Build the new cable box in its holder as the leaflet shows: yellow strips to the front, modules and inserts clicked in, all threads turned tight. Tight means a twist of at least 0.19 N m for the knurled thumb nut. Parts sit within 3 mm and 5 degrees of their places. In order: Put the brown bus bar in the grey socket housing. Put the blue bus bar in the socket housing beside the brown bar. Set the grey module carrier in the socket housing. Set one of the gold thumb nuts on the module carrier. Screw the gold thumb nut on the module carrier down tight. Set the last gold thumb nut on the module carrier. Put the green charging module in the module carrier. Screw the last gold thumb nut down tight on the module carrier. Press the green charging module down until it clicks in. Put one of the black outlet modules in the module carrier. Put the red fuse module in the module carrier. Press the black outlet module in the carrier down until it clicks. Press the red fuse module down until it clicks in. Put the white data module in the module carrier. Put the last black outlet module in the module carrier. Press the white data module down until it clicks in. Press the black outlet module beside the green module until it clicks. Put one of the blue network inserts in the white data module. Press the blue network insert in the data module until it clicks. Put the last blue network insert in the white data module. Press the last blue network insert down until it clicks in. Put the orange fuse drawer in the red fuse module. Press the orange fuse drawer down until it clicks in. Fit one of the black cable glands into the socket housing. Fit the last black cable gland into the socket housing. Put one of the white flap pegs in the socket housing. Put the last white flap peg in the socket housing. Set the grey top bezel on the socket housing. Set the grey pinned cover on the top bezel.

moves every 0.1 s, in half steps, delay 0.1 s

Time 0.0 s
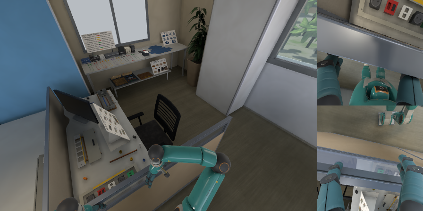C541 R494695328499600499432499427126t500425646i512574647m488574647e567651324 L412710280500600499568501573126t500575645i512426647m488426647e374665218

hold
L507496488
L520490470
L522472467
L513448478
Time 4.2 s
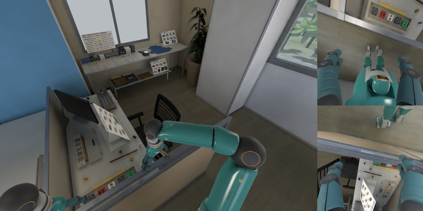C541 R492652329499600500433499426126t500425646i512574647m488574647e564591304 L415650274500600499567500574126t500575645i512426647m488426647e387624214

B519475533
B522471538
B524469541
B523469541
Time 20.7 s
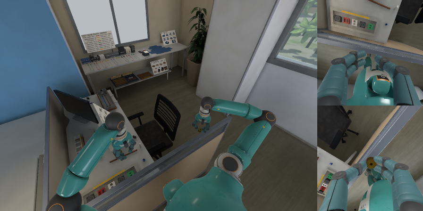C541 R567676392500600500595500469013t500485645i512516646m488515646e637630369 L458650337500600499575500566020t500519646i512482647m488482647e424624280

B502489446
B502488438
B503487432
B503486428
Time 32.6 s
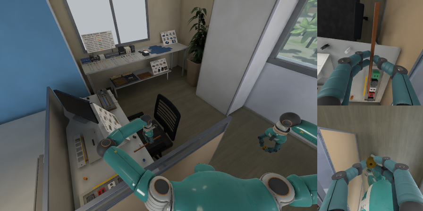C541 R653676358500600500552500415014t500484645i512516646m488515646e691629295 L479717397502600495560495420003t500514645i512494646m488493646e431646342

hold
hold
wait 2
B501499498
B503495491
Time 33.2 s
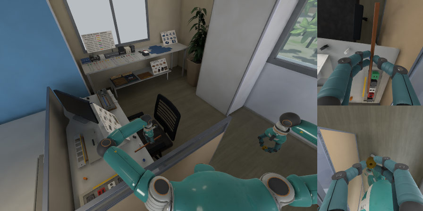C541 R653676358500600500552500415014t500484645i512516646m488515646e691629295 L479718397503600495561494421003t500514645i512494646m488493646e432646342

B506488482
B510482472
B513477464
B515472457
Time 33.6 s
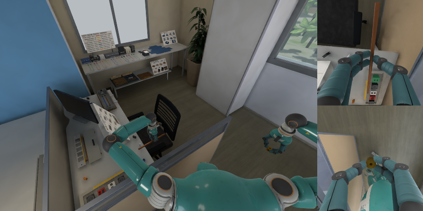C541 R661676355500600500547500412014t500484645i512516646m488515646e696629291 L489718403503600495557494418003t500514645i512494646m488493646e439646351

B516469452
B517466447
B517465445
B518465445
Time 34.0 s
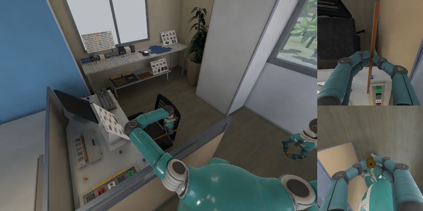C541 R684676346500600500534500406014t500484645i512516646m488515646e709629277 L521718419502600495544494410003t500514645i512494646m488493646e464646374

B518466446
B517467449
Lt500490496i500507497 B515469452
B513474459
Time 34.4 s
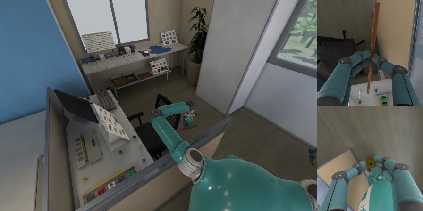C541 R707676332500600500518500402014t500484645i512516646m488515646e721629259 L559718431501600494528494404003t500514645i512494646m488493646e495646396

B511479467
B509484474
B506490483
hold
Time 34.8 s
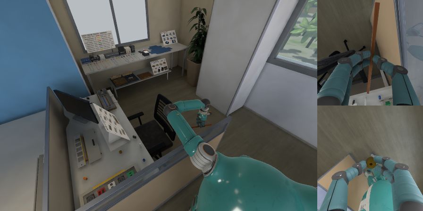C541 R722677320500600500507500400014t500484645i512516646m488515646e727629246 L585718434501600494518494402003t500514645i512494646m488493646e517646407

Rt500511496m500495499 B503498499
B508496501
B514492501
Ri500491497m500493498 B520489501
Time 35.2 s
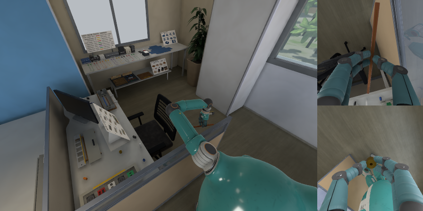C541 R723676319500600500506500400014t500485645i512516646m488515646e728629246 L588717435501600495516495402003t500514645i512494646m488493646e521646409

B526485501
Rt500511495i500490496 B531482501
Rm500492497 B536480501
B540478501
